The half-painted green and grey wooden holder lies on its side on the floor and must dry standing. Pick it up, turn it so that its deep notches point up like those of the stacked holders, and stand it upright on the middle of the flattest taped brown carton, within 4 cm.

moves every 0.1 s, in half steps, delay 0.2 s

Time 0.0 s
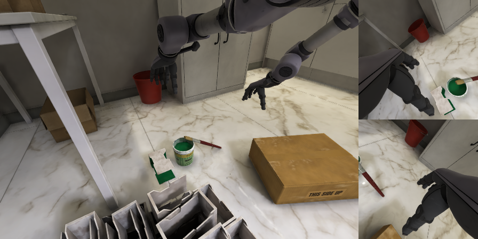C533 R586597428500600500459500591096t515488623i526605624m505606625r484606622l460602603e632481378 L487559401500600500541500409096t515512623i526395624m505394625r484394622l460398603e540489315

hold
B503499501
B510497505
B520494511
B530491517
B540488522
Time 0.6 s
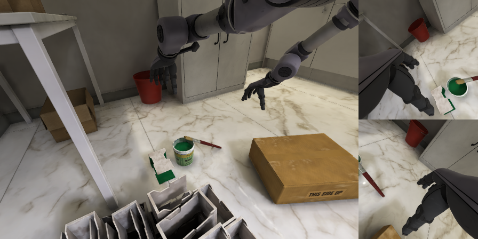C533 R586598429500600500458500591096t515488623i526605624m505606625r484606622l460602603e632481379 L486560402500600500542500409096t515512623i526395624m505394625r484394622l460398603e540489317

B548485526
B556483530
B561482533
B565482536
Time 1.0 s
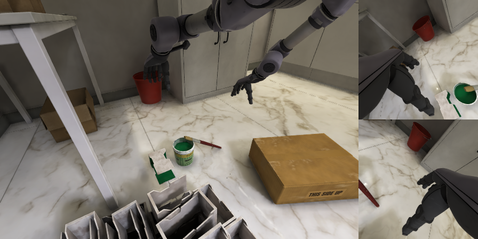C533 R575597446500600500452500588096t515488623i526605624m505606625r484606622l460602603e626481396 L478559412500600500548500412096t515512623i526395624m505394625r484394622l460398603e537489328

B567481537
B568480537
B569480538
B566481536
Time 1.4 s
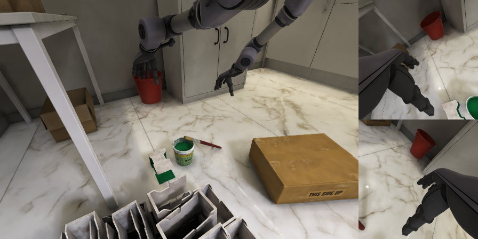C533 R556597470500600500443500582096t515488623i526605624m505606625r484606622l460602603e612481424 L463559426500600500557500418096t515512623i526395624m505394625r484394622l460398603e531489348

B562482534
B558483532
B551485529
B543487524
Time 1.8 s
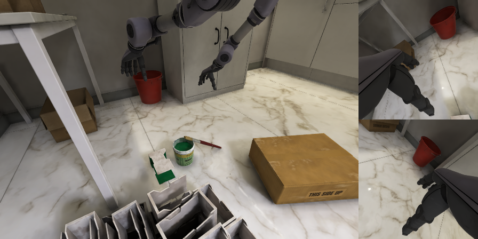C533 R536597492500600500435500576096t515488623i526605624m505606625r484606622l460602603e596481453 L447559439500600500565500424096t515512623i526395624m505394625r484394622l460398603e523489368

B535490519
B525493513
B513496507
hold
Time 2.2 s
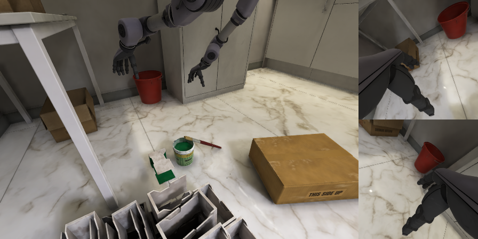C533 R521597505500600500430500572096t515488623i526605624m505606625r484606622l460602603e583481471 L436559446500600500570500428096t515512623i526395624m505394625r484394622l460398603e516489381

hold
hold
hold
hold
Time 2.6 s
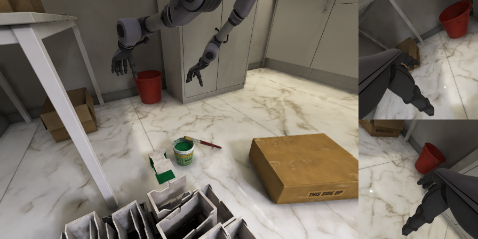C533 R520597505500600500430500571096t515488623i526605624m505606625r484606622l460602603e580481474 L436560446500600500570500429096t515512623i526395624m505394625r484394622l460398603e515489384

hold
hold
hold
hold
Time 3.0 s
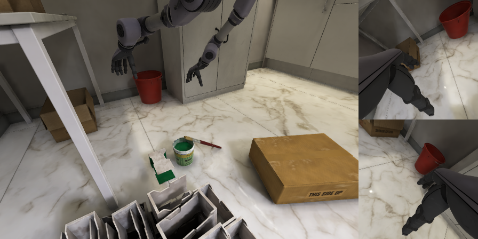C533 R520597506500600500430500571096t515488623i526605624m505606625r484606622l460602603e580481474 L435559446500600500570500429096t515512623i526395624m505394625r484394622l460398603e515489384

hold
hold
R500506500e500506500 L500506500e500506500
R500516500e500516500 L500516500e500516500
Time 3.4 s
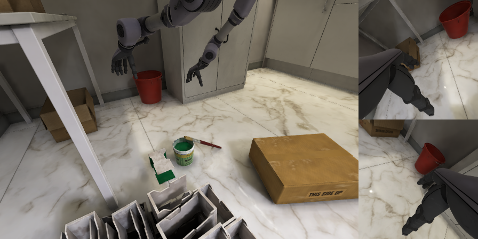C533 R520597506500600500430500571096t515488623i526605624m505606625r484606622l460602603e580481474 L435559446500600500570500429096t515512623i526395624m505394625r484394622l460398603e515489384

R500526500e500526500 L500526500e500526500
R500534500e500534500 L500532500e500534500
R500542500e495538504 L500540500e500540500
R500550500e486536508 L500550500e500544500
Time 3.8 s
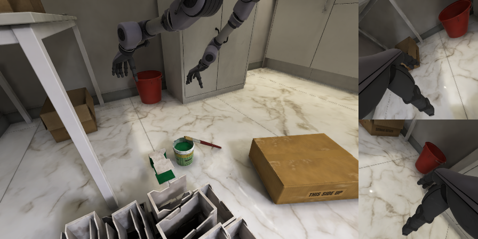C533 R520601506500600500430500571096t515488623i526605624m505606625r484606622l460602603e580484474 L435563446500600500570500429096t515512623i526395624m505394625r484394622l460398603e515491384

R497556501e481536504 L500556500e499546502
R497558501e485540502 L500556500e499546502
R497556501e493544500 L500552500e499546502
R499554502e500546500 L501548498e500548500
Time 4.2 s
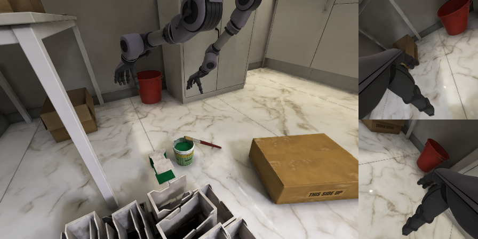C533 R520611505500600501430499571096t515488623i526605624m505606625r484606622l460602603e578491475 L435574446500600500570500429096t515512623i526395624m505394625r484394622l460398603e515500384

R498554503e500546500 L502548501e500546500
R498554503e501548498 L500548500e500546500
R495552504e503546499 L500546500e500546500
R496554502e503548499 L498546499e500546500
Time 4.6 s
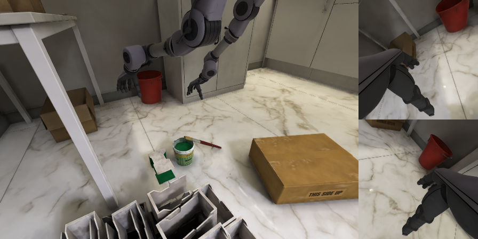C533 R520621505500600501430499571096t515488623i526605624m505606625r484606622l460602603e577501475 L436584446500600500570500429096t515512623i526395624m505394625r484394622l460398603e515510384

R496554502e503548499 L500548500e500548500
R497554501e503548499 L500548500e500546500
R496552502e503548499 L500548500e500546500
R496554502e503548499 L500548500e500546500
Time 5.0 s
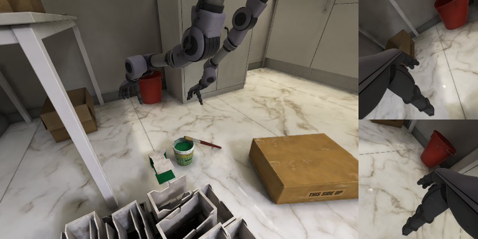C533 R520631505500600501430499571096t515488623i526605624m505606625r484606622l460602603e577511475 L435594446500600500570500429096t515512623i526395624m505394625r484394622l460398603e515520384

R498552503e503548499 L500546500e500546500
R498556503e503548499 L500550500e500548500
R498554503e503548499 L500548500e500546500
R497554501e501546498 L500548500e500546500
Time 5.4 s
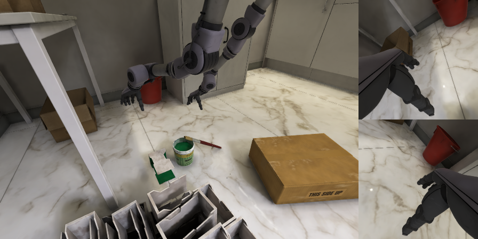C533 R520641505500600501430499571096t515488623i526605624m505606625r484606622l460602603e577521475 L435604446500600500570500429096t515512623i526395624m505394625r484394622l460398603e515530384

R496552502e501546498 L500548500e500546500
R494552501e503548499 L500548500e500548500
R496554502e503548499 L500548500e500546500
R499552502e503548499 L500548500e500546500
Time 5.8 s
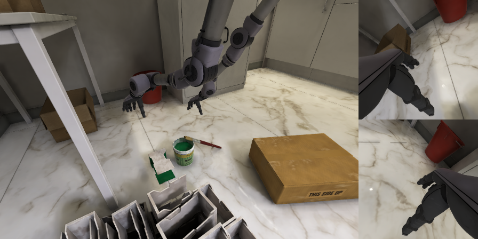C533 R520651505500600501430499571096t515488623i526605624m505606625r484606622l460602603e577531475 L435614446500600500570500429096t515512623i526395624m505394625r484394622l460398603e515540384

R499552502e504548500 L500546500e500546500
R496548502e507550500 L500540500e501546498
R496542502e524562492 L500536500e502548497
R499532502e524550492 L500528500e502536497
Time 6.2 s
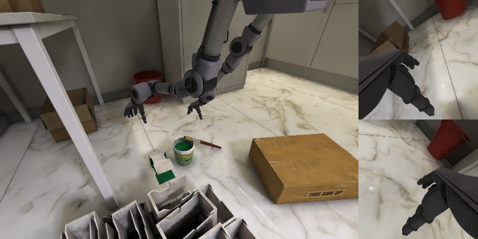C533 R520661505500600501430500571096t515488623i526605624m505606625r484606622l460602603e577541475 L435624446500600500570500429096t515512623i526395624m505394625r484394622l460398603e515550384

R503520499e512526496 L503518499e501520498
L501510498
L497504501
hold
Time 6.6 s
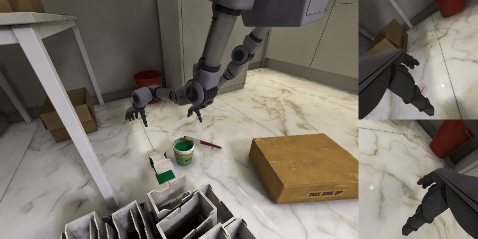C533 R520667506500600500430500571096t515488623i526605624m505606625r484606622l460602603e580550474 L436629446500600500570500429096t515512623i526395624m505394625r484394622l460398603e515558384

hold
hold
L520500487t500499500i500501500m500501500r500501500l500501500
L540498471498502499500t500496501i500504501m500504500r500505500l501503502
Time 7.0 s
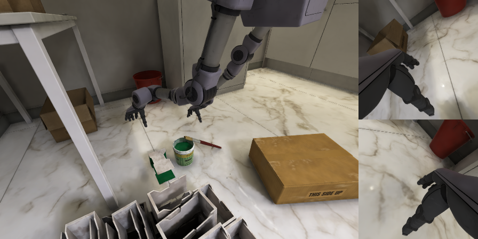C533 R519667506500600500430500571096t515488623i526605624m505606625r484606622l460602603e580550474 L435629446500600500570500429096t515512623i526395624m505394625r484394622l460398603e515558384

L562500454496506500500i500505501m500505500
L574502445494508499500t500495501i500505501m500505500r500505500
L583506439491510499500t500494501i500503501m500500501l501503501
L585512435491512499500t500488502i500505501m500501500r500502500
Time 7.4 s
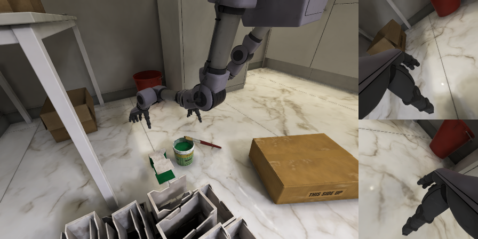C533 R519667506500600500430500571096t515488623i526605624m505606625r484606622l460602603e580550474 L444628439500600498568499427095t515509624i525399625m505398625r484398622l461401605e522560378

L584528437489516498500t500498500i500501500l500501500
R500500500 L577546444488518497500t500495501i500503500m500503500
L564570455488516497500t500506499i500498499
L549590467489514498500m500501500
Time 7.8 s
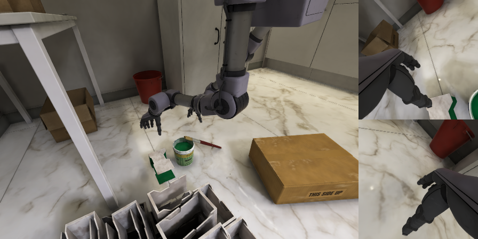C533 R520667506500600500430500571096t515488623i526605624m505606625r484606622l460602603e580550474 L461632426500600491561493421084t515501625i525403626m505399625r484400622l461403605e536561366

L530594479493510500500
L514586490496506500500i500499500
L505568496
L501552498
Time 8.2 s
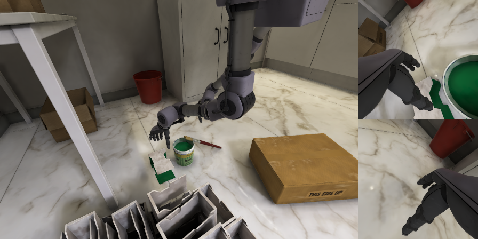C533 R520667506500600500430500571096t515488623i526605624m505606625r484606622l460602603e580550474 L470649419500599485554487417089t515505625i525402625m505401626r485400622l461403605e541561364

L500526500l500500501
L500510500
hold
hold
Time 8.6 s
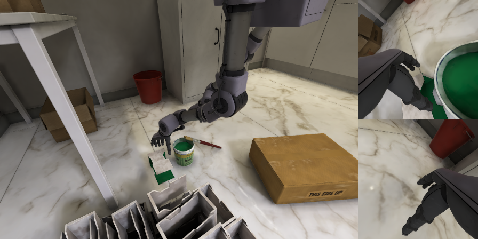C533 R520667506500600500430500571096t515488623i526605624m505606625r484606622l460602603e580550474 L471658419500599484553487416090t515506624i525401626m505401625r485400622l461402605e537561368

L489488503499500506500
L481482504496500510500
L479502503495500511500
L483528501495500508500
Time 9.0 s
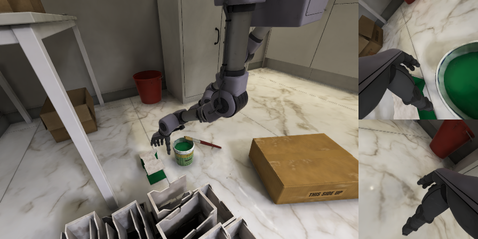C533 R520667506500600500430500571096t515488623i526605624m505606625r484606622l460602603e580550474 L469657419497599484553487416090t515506624i525401626m505401625r485400622l461403606e537561368

L487550499
L488558497
L487558494
L485548493
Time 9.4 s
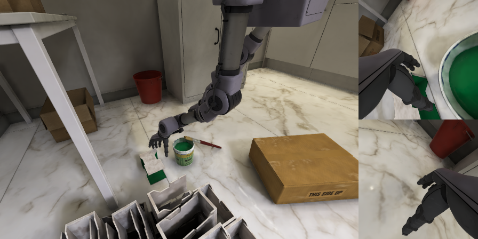C533 R520667506500600500430500571096t515488623i526605624m505606625r484606622l460602603e580550474 L466663419493598481554487417090t515506624i525401626m505401625r485400622l461403606e533561372

L487534494l500501500
L492524495
L498512496l500502501
hold
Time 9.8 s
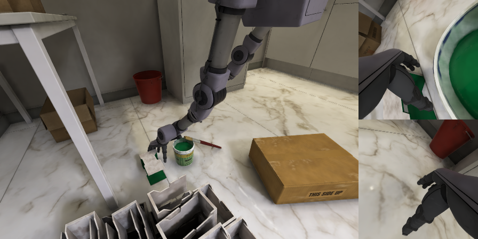C533 R520667506500600500430500571096t515488623i526605624m505606625r484606622l460602603e580550474 L463672418493598481554488417090t515506624i525401626m505401625r485401622l461403606e523560380

L501500498l500500501
hold
Ll500499500
hold
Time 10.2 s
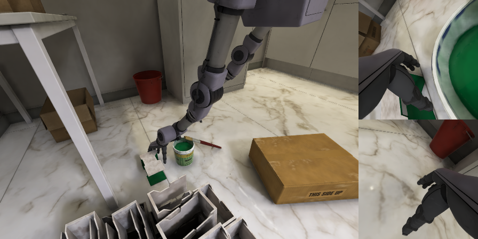C533 R520667506500600500430500571096t515488623i526605624m505606625r484606622l460602603e580550474 L463673418493598481554488417090t515506624i525401626m505401625r485401622l462404606e520559382

hold
L500486500
L500464500
L501448498
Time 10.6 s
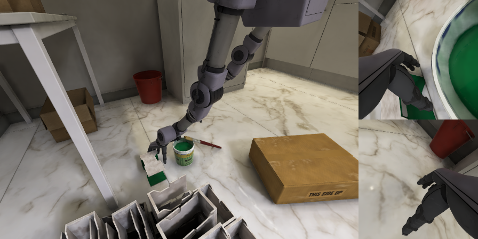C533 R520667506500600500430500571096t515488623i526605624m505606625r484606622l460602603e580550474 L463673418493598481554488417090t515506624i525401626m505401625r485401622l461403606e520559382

L504444498
L501444498
L499442502
L499456502
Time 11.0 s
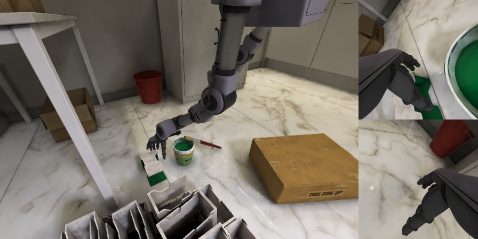C533 R520667505500600500430500571096t515488623i526605624m505606625r484606622l460602603e580550474 L463663418493598481554488417090t515506624i525401626m505401625r485401622l461403606e529561373

L499478502
hold
hold
hold
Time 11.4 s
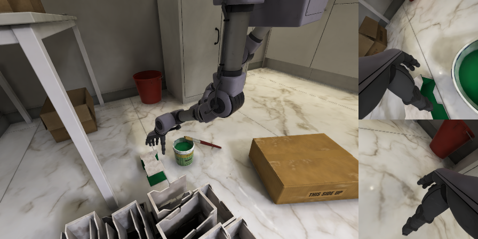C533 R520667506500600500430500571096t515488623i526605624m505606625r484606622l460602603e580550474 L463655418493598481554488417090t515506624i525401626m505401625r485401622l461403606e534561368

hold
hold
L497502501
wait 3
B501499501
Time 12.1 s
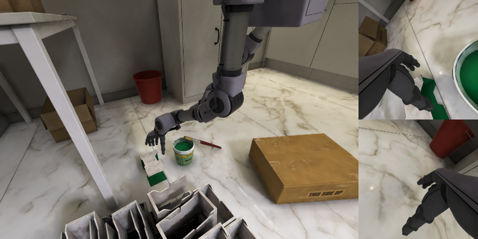C533 R520667506500600500430500571096t515488623i526605624m505606625r484606622l460602603e580550474 L462656418493598481554488417090t515506624i525401626m505401625r485400622l461403606e533561369

B509494508
B522486521
L499498509502500501500 B535479534
B545473542
B547472544
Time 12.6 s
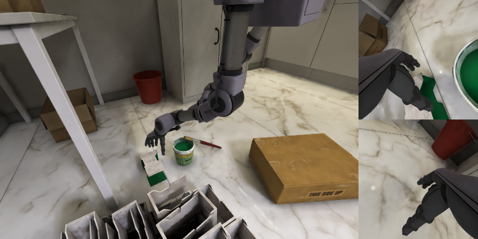C533 R516668507500600500427500569096t515488623i526605624m505606625r484606622l460602603e578550478 L462656417494598480557487419090t515506624i525401626m505401625r485401622l461403606e533561372

B543474540
B531481530
B517489517
L509504478
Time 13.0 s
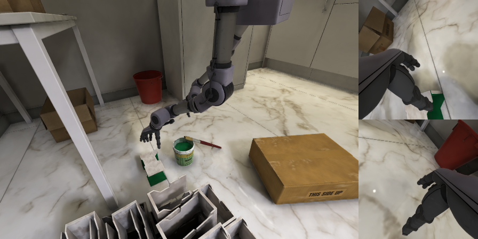C533 R496666525500600501420499560096t515488623i526605624m505606625r484606622l460602603e563550498 L453655429495598481566489426090t515506624i525401626m505401625r485400622l461403606e532561387

hold
hold
hold
hold
